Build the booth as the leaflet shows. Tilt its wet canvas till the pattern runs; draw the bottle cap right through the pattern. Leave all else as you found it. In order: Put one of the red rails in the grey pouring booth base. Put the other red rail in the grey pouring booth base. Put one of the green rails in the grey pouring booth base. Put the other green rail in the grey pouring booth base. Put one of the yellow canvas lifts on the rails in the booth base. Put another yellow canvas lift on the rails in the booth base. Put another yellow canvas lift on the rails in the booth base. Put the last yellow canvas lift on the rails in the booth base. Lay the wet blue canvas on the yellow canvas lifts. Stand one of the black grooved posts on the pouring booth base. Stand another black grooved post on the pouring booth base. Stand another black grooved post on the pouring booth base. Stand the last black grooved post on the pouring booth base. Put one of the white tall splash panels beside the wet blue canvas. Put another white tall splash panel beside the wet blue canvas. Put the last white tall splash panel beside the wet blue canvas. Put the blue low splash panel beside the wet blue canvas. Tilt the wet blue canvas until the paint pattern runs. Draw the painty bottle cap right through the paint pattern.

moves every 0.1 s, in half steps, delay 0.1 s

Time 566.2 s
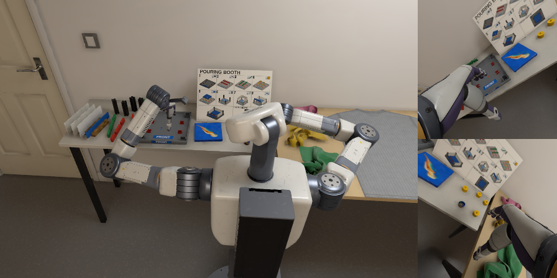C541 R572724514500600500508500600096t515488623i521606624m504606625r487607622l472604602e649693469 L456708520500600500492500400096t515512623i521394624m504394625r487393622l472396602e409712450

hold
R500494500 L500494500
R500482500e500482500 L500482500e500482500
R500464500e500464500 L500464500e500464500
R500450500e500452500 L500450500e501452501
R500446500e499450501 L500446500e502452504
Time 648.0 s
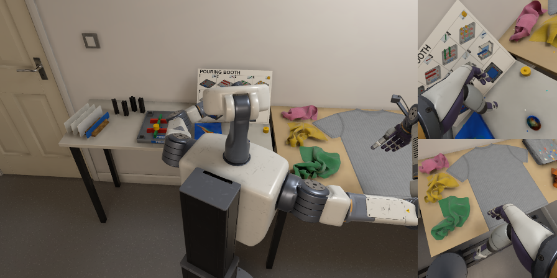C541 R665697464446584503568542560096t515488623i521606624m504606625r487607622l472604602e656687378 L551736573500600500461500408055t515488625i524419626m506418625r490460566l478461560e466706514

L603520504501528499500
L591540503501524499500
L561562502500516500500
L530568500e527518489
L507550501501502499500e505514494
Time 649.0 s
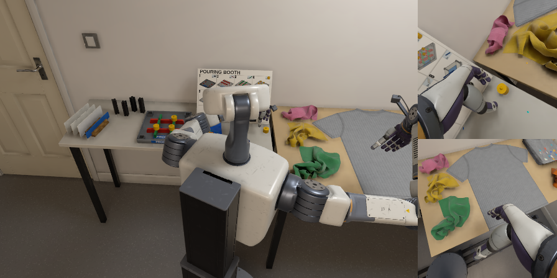C541 R665697464446584503568542560096t515488623i521606624m504606625r487607622l472604602e656687377 L573749573501600500443500418055t515488625i524419626m506418625r490460566l478461560e487708513

L528526493
L532538492499500501500i500506500m500505500
L524540495t500496500i500506500m500505500
L513542498t500496500i500506500m500505500
L504536501t500496500i500507500m500505500
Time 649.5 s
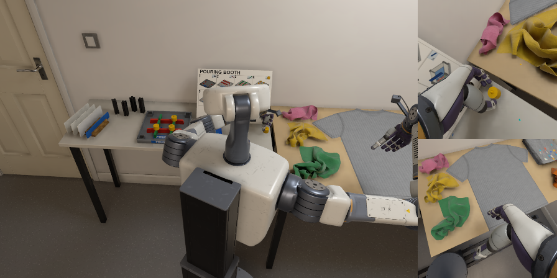C541 R665697464446584503568542560096t515488623i521606624m504606625r487607622l472604602e656687377 L579757572500600499443499418042t515482625i524427626m506425625r490460566l478461560e493710511

L499524501t500495500i500507500m500505500
Lt500495500i500507500m500505500
Lt500495500i500507500m500505500
Lt500494500i499507500m500505500
Lt500500499i499502499m500505500
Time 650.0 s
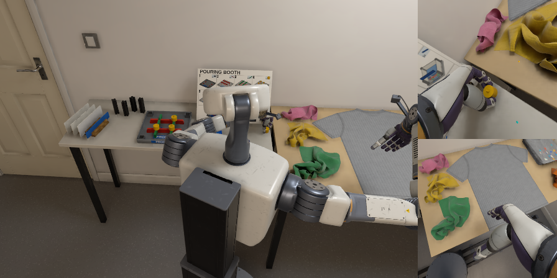C541 R665697464446584503568542560096t515488623i521606624m504606625r487607622l472604602e656687377 L579761572500600500443500418029t515477625i524435626m506432625r490460566l478461560e494712509

Lm500505500
Lm500505500
Lt500494499i500504499m500500499
Lt500488499i500506499m500502499r500500498l501500499
Lt501483497i499508498m500504497r500500497l501500497
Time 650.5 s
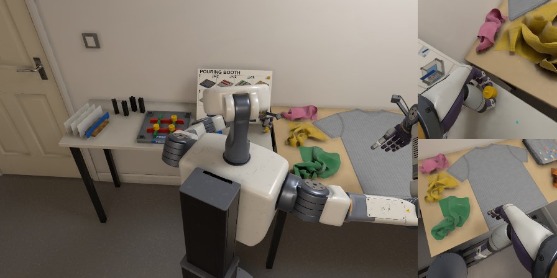C541 R665697464446584503568542560096t515488623i521606624m504606625r487607622l472604602e656687377 L579761572500600500443500418026t515478624i524437625m506437625r490460566l478461560e494712509

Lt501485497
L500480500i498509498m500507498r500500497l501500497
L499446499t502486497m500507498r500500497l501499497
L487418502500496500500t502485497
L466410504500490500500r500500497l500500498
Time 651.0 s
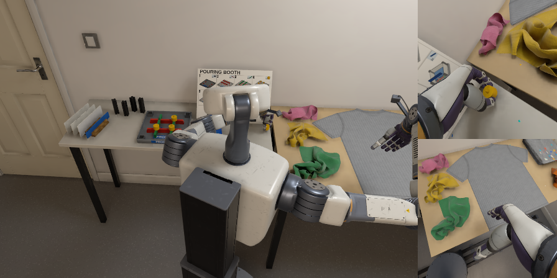C541 R665697464446584503568542560096t515488623i521606624m504606625r487607622l472604602e656687377 L579754572500600500443500418024t515476625i524437626m506437625r490460561l479461555e493710510

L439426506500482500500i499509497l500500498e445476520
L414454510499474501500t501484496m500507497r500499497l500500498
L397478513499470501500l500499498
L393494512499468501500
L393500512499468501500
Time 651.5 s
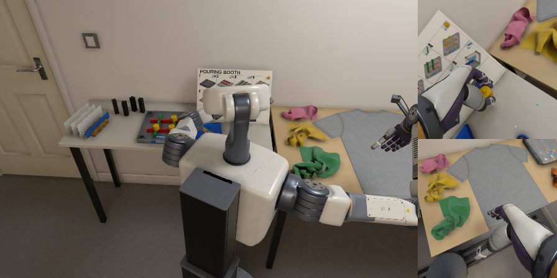C541 R665697464446584503568542560096t515488623i521606624m504606625r487607622l472604602e656687377 L559740574500600500461500408012t515468623i523444624m506440624r490459558l479460552e479706514

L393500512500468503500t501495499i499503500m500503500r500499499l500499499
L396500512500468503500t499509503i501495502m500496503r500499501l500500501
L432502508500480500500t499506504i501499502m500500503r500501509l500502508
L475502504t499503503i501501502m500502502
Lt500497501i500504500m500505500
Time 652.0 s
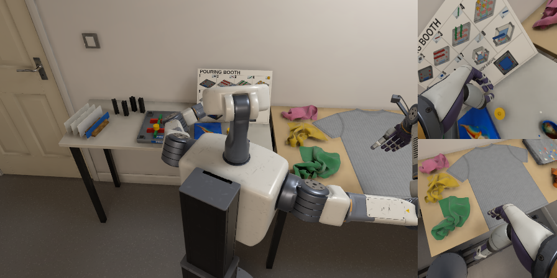C541 R665697464446584503568542560096t515488623i521606624m504606625r487607622l472604602e656687377 L537740577500600500484500401009t515467624i524444625m506442626r490460562l478461556e461708513

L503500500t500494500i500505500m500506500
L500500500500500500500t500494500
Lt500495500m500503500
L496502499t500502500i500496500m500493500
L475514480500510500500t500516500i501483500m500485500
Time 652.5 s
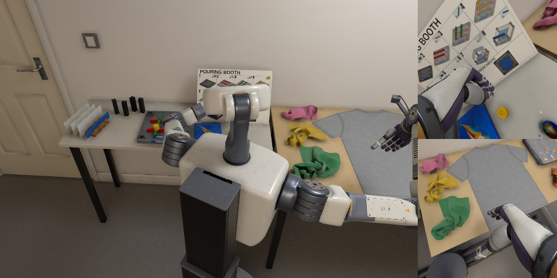C541 R665697464446584503568542560096t515488623i521606624m504606625r487607622l472604602e656687377 L537741577500600500484500401000t515460625i524449626m506449626r490460566l478461559e461708513

L452530458500522500500t500525500i500471500m500474500
L440542450500526500500t500523500i500476500m500480500
L443546455500522500500i499485499m500484499
L467532471500514500500
L488514489m500496500
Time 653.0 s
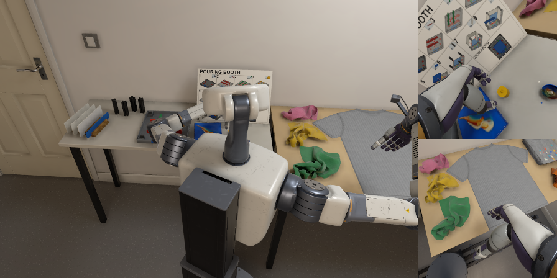C541 R664697464446584503568542560096t515488623i521606624m504606625r487607622l472604602e656687377 L524749567499600500468500405051t515486625i524420626m506421625r490460566l478461559e444711507

hold
hold
hold
L520518502t500494500i500505500m500505500
L540538504
